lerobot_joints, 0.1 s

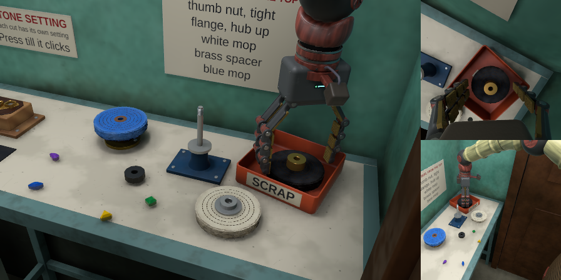R joints 6 56 15 52 1 57 -53, 816 -82 36, 1 1 -100, 73 -68 0, 108. Torso joints 263. Camera 292 -268 424, 68 48 -55, 59 -81 3
{"j1.pos": 6.2, "j2.pos": 55.5, "j3.pos": 15.2, "j4.pos": 51.6, "j5.pos": 0.7, "j6.pos": 56.9, "j7.pos": -53.4, "grip.pos": 81, "t1.pos": 263.2}

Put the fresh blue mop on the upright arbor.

{"j1.pos": 5.9, "j2.pos": 52.4, "j3.pos": 14.5, "j4.pos": 52.9, "j5.pos": 0.6, "j6.pos": 59.5, "j7.pos": -53.1, "grip.pos": 87, "t1.pos": 263.3}
